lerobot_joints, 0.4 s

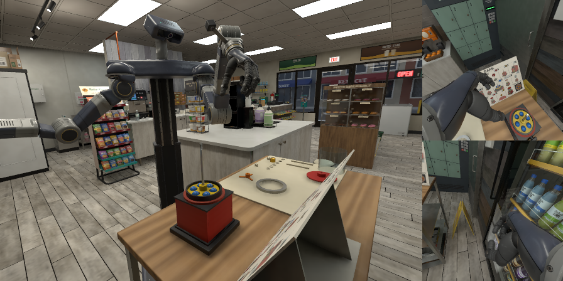R joints 78 59 -29 41 71 -82 -44, 430 -636 1073, 17 38 -91, 98 -17 11, 8, tips 17 31 106, 18 64 108, 7 43 74, -10 40 66, -21 39 59. L joints -8 69 0 81 1 -107 37, 625 100 1327, 13 -40 -91, -94 -35 2, 68, tips 15 -5 126, 24 -88 125, 6 -88 125, -10 -40 66, -21 -39 59. Torso joints 748. Base. Camera 1130 -170 1314, -91 35 -22, 37 93 -4
{"right_j1.pos": 78.1, "right_j2.pos": 58.7, "right_j3.pos": -28.6, "right_j4.pos": 40.9, "right_j5.pos": 71.4, "right_j6.pos": -82.5, "right_j7.pos": -44.0, "right_grip.pos": 8, "right_thumb_x.pos": 17.4, "right_thumb_y.pos": 30.6, "right_thumb_z.pos": 106.2, "right_index_x.pos": 17.9, "right_index_y.pos": 63.6, "right_index_z.pos": 107.8, "right_middle_x.pos": 6.5, "right_middle_y.pos": 43.1, "right_middle_z.pos": 74.0, "right_ring_x.pos": -9.7, "right_ring_y.pos": 40.4, "right_ring_z.pos": 65.9, "right_little_x.pos": -21.0, "right_little_y.pos": 39.5, "right_little_z.pos": 59.2, "left_j1.pos": -7.6, "left_j2.pos": 69.0, "left_j3.pos": 0.4, "left_j4.pos": 80.9, "left_j5.pos": 0.8, "left_j6.pos": -107.1, "left_j7.pos": 37.2, "left_grip.pos": 71, "left_thumb_x.pos": 15.5, "left_thumb_y.pos": -4.8, "left_thumb_z.pos": 126.2, "left_index_x.pos": 23.7, "left_index_y.pos": -87.6, "left_index_z.pos": 125.3, "left_middle_x.pos": 6.1, "left_middle_y.pos": -87.8, "left_middle_z.pos": 125.0, "left_ring_x.pos": -9.6, "left_ring_y.pos": -40.2, "left_ring_z.pos": 65.7, "left_little_x.pos": -21.4, "left_little_y.pos": -39.3, "left_little_z.pos": 59.4, "t1.pos": 747.6, "forward.pos": 0.0, "left.pos": 0.0, "turn_left.pos": 0.0}

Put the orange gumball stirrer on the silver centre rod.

{"right_j1.pos": 78.0, "right_j2.pos": 58.8, "right_j3.pos": -28.6, "right_j4.pos": 40.7, "right_j5.pos": 71.5, "right_j6.pos": -82.4, "right_j7.pos": -44.1, "right_grip.pos": 8, "right_thumb_x.pos": 18.0, "right_thumb_y.pos": 30.2, "right_thumb_z.pos": 105.9, "right_index_x.pos": 17.9, "right_index_y.pos": 64.2, "right_index_z.pos": 107.7, "right_middle_x.pos": 6.5, "right_middle_y.pos": 43.2, "right_middle_z.pos": 74.1, "right_ring_x.pos": -9.7, "right_ring_y.pos": 40.4, "right_ring_z.pos": 66.1, "right_little_x.pos": -20.8, "right_little_y.pos": 39.5, "right_little_z.pos": 59.2, "left_j1.pos": -0.3, "left_j2.pos": 55.4, "left_j3.pos": 5.9, "left_j4.pos": 93.5, "left_j5.pos": 15.0, "left_j6.pos": -109.7, "left_j7.pos": 18.2, "left_grip.pos": 47, "left_thumb_x.pos": 15.4, "left_thumb_y.pos": -16.7, "left_thumb_z.pos": 124.3, "left_index_x.pos": 23.8, "left_index_y.pos": -74.0, "left_index_z.pos": 125.2, "left_middle_x.pos": 6.1, "left_middle_y.pos": -75.0, "left_middle_z.pos": 125.0, "left_ring_x.pos": -9.6, "left_ring_y.pos": -40.3, "left_ring_z.pos": 65.3, "left_little_x.pos": -21.2, "left_little_y.pos": -39.5, "left_little_z.pos": 59.2, "t1.pos": 747.7, "forward.pos": -0.1, "left.pos": 0.0, "turn_left.pos": 0.0}
